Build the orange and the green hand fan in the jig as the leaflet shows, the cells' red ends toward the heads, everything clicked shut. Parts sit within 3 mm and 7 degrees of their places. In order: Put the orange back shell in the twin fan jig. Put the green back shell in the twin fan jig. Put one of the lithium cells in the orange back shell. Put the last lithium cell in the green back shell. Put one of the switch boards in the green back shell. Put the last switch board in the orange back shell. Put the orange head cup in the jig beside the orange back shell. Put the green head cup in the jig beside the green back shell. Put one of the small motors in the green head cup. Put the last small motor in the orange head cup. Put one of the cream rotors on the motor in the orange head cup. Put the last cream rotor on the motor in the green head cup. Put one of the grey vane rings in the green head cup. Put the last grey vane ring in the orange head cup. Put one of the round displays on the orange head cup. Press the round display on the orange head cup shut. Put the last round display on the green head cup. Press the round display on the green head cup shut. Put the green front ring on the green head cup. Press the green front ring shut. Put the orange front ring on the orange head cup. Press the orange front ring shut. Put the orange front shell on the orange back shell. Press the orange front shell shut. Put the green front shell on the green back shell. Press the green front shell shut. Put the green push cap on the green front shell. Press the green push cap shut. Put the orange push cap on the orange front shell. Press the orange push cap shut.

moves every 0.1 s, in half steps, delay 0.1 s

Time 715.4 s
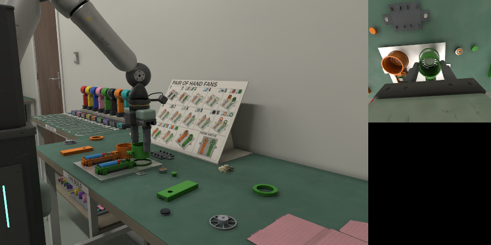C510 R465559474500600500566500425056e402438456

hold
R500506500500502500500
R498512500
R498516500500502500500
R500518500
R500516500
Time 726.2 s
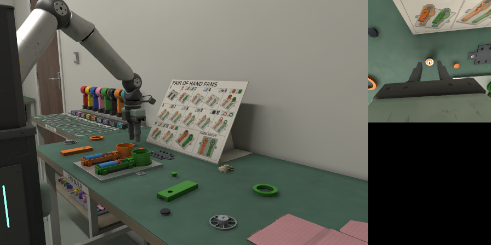C510 R449567536500600500565500424038e398452485

R500518500
R500512500
R500508500
hold
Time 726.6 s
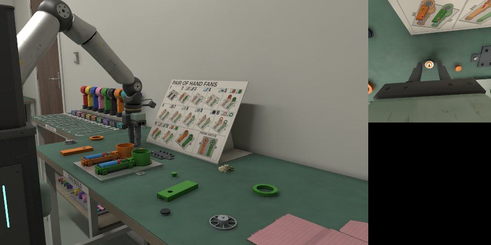C510 R449571536500600500565500424038e400454487

hold
R500500500500500500462
hold
hold
hold
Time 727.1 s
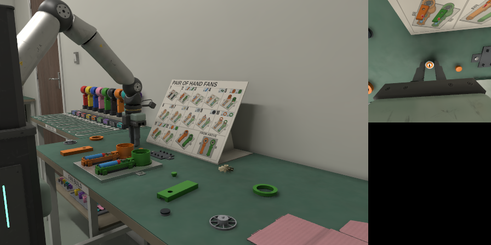C510 R449571536500600500565500424022e400454487

hold
hold
R500488500
R500476496
R499464480
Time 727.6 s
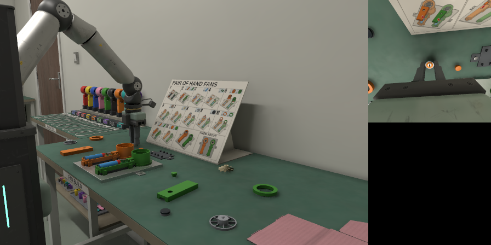C510 R449569536500600500565500424022e399454487

R498458460
R499456434
R500458412
R499458400
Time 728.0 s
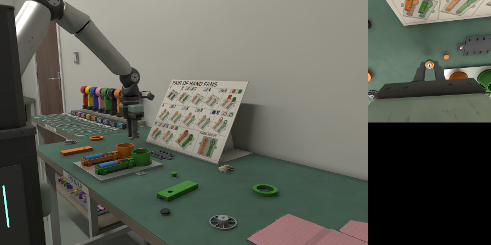C510 R448561525501600500565500424022e397447479

R499460398
R499468400
R498478410
R499494430
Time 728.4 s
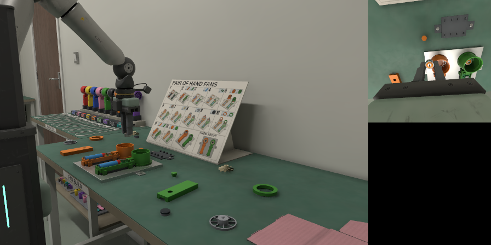C510 R448553503500600501565500424022e392437462

R500510452
R501518474
R502518490
R502512500
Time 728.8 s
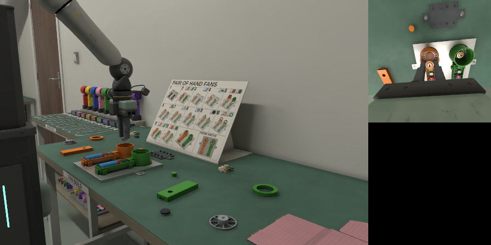C510 R448555494500600500565500424022e391435456

R500506502
hold
hold
hold
R498506500
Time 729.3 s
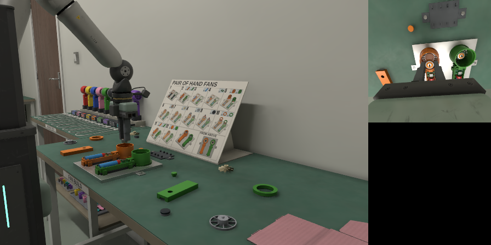C510 R448556494500600500565500424022e392436458

R498514500
R500520500
R502524500
R500526500
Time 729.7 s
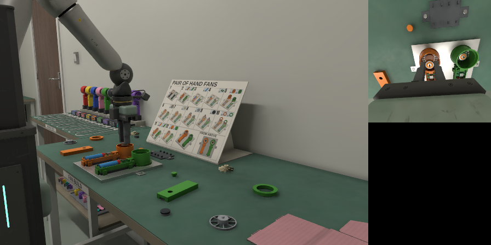C510 R448559494500600500565500424022e393436459

R500526500
R500526500
R500524500
R500518500
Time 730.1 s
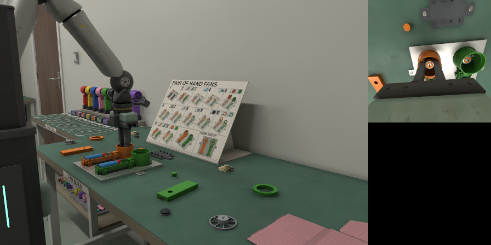C510 R448565494500600500565500424022e396438463

R500512500
R500508500
R500506500
hold
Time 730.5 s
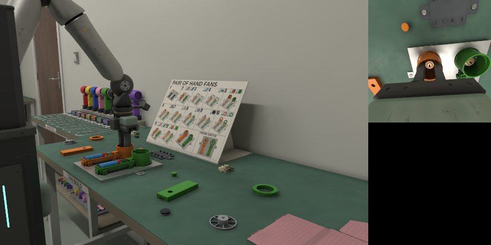C510 R448568494500600500565500424022e397440464

hold
R500502500500500500510
R500502500500500500504
R500498500
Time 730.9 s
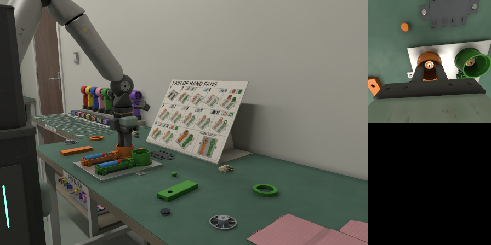C510 R448568494500600500565500424029e398440465

R500488500
R500472500
R498450502
R499432512
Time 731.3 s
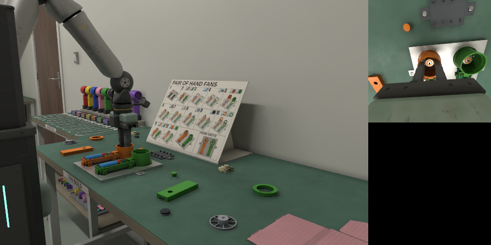C510 R448564494500600500565500424026e396439463

R496436548
R492452586500500502503
R487474609
R488490615
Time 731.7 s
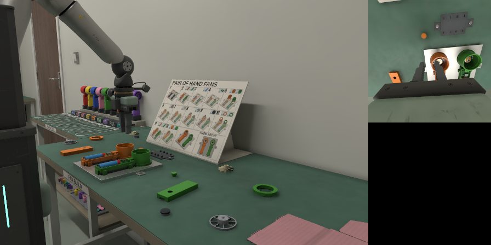C510 R446551507500600500565500424029e391437461

R488502621
R488508621
R486512619
R486514619
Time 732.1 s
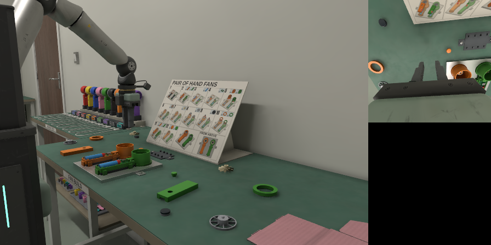C510 R444552533500600500565500424029e392444475

R488516619
R490516617
R488518617
R488520617
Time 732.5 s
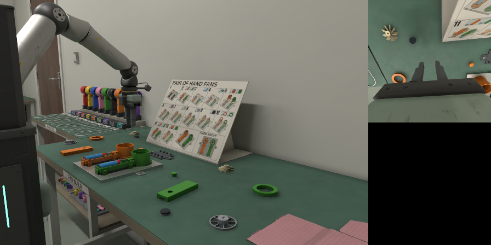C510 R441555560499600500565500424029e394456491

R488524615
R489526611
R491526595
R494528574
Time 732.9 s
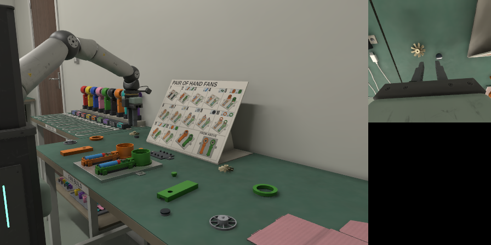C510 R439560584499600500565500424029e396475507

R496526546
R499524522
R500512508
hold
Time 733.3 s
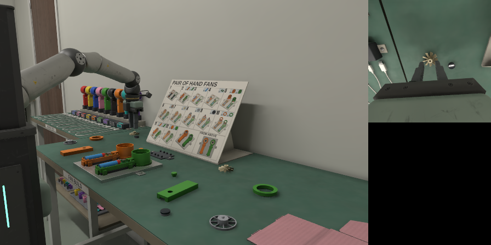C510 R438566593500600500565500424029e399489513

R500500500
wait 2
R502502500
R504504498
R504508498
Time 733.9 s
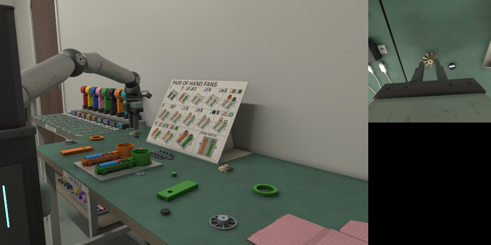C510 R438566593500600500565501424029e399490513

R502510500
R500514500
R500514500
R500512500
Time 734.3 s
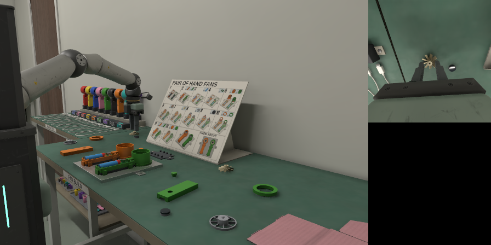C510 R439568593500600500565501424029e399490514

R500510500
R500508500
hold
R500502500
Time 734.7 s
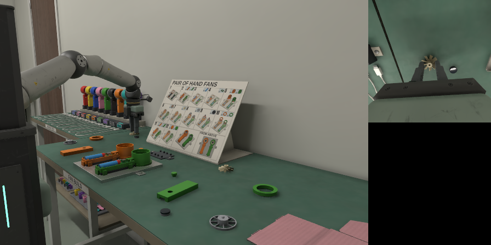C510 R439570593500600500565501424029e399491514

R500500500500500498471
hold
R500500500
hold
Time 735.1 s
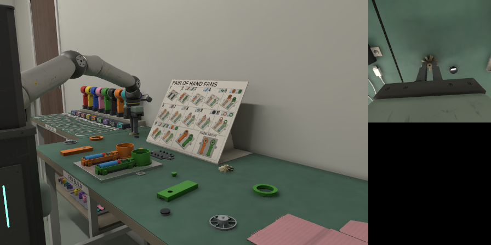C510 R439571593500600500565500424013e399491514

hold
hold
R500488500
R500474496
R503460478
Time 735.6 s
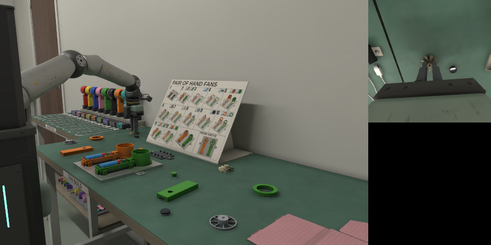C510 R439569593500600500565500424012e399491514

R506454454
R508456424
R509464399
R510470387
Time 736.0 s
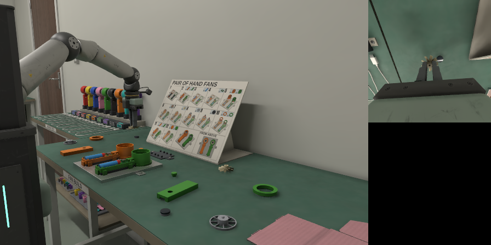C510 R440560580500600501565500424012e397476507

R512474385
R512478385
R512480383
R510480383
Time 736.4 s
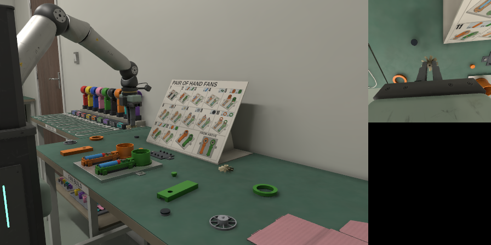C510 R442554555501600501565500424012e394456492

R512480383
R512482383
R512484383
R512486383
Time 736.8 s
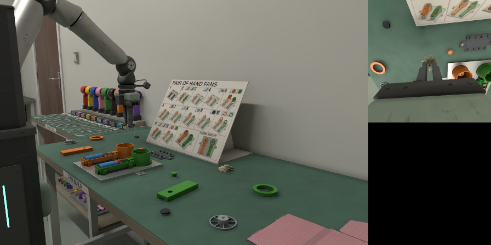C510 R444550529500600501565500424012e392444476

R512490383
R511498389
R509506397
R508518422
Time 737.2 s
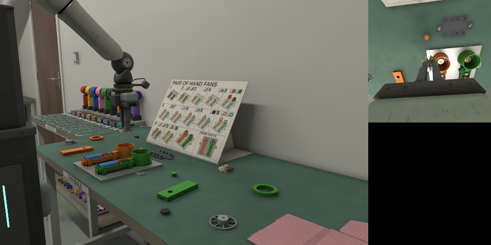C510 R447549504501600501565500424012e390436460

R505526448
R503526474
R502522492
R502514500
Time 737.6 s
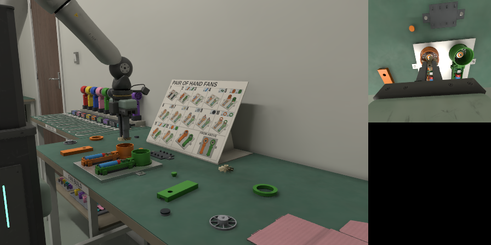C510 R448554494500600500565500424012e391435456

R500508500
hold
hold
hold
R500506502
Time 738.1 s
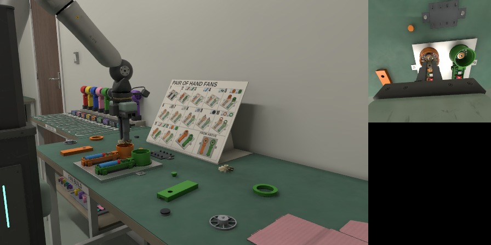C510 R448556494500600500565500424012e392436458

R500512502
R500516500
R500518498
R500520500
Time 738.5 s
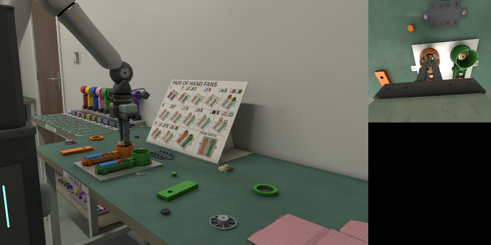C510 R448558494500600500565500424012e392436459

R500520500
R500516500
R500510500
R500508500
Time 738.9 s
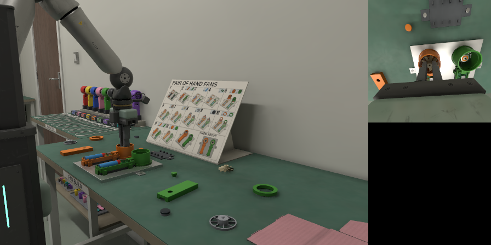C510 R448562494500600500565500424012e394438462

R500510500
R500510500
R500508500
hold
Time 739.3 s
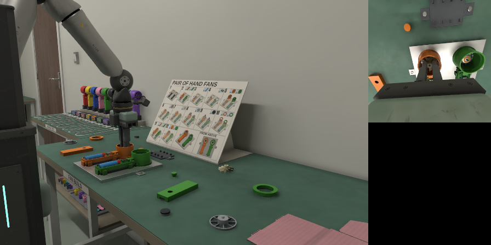C510 R448564494500600500565500424012e395438463

hold
R500500500500500500510
hold
hold
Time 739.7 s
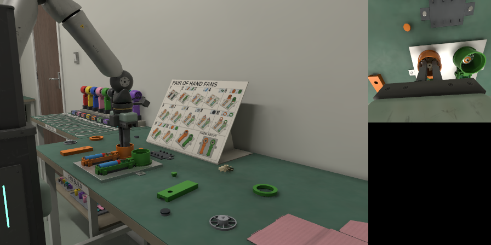C510 R448564494500600500565500424018e395438463

hold
R500498500
R500488500
R502472500
R510452498
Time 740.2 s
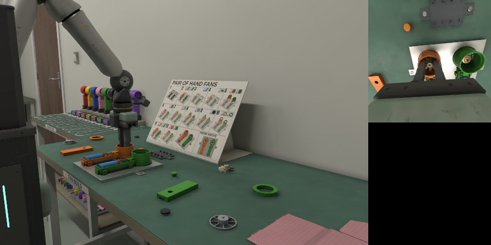C510 R448563494500600500565500424022e395438463

R526442491
R559450479
R591468467500500502506e538508498
R608486463e557520511
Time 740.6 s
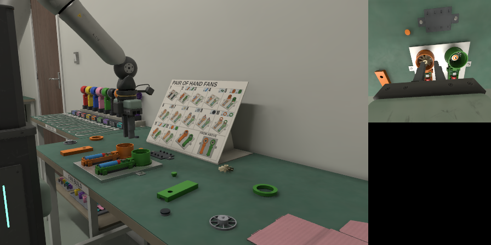C510 R454552492501600500565500424022e393436458

R612500460e565528519
R612508460e569532521
R612512460e573536518
R610516461e577542512
